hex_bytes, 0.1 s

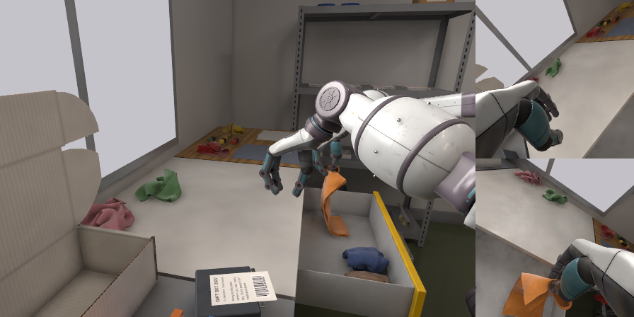R 339 384 1038, 17 98 -6, -93 18 31, 0, tips 17 51 151, 31 69 154, 6 72 155. L 130 307 704, 1 100 0, 86 0 -51, 29, tips 21 -33 153, 30 -83 154, 6 -83 154. Base. Camera 1273, 0 31 95, 100 -1 0

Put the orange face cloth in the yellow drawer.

81087D8357E68007E2FFF800800800800800800800800800800800800800800800C0B800800800800800800800800800800800800
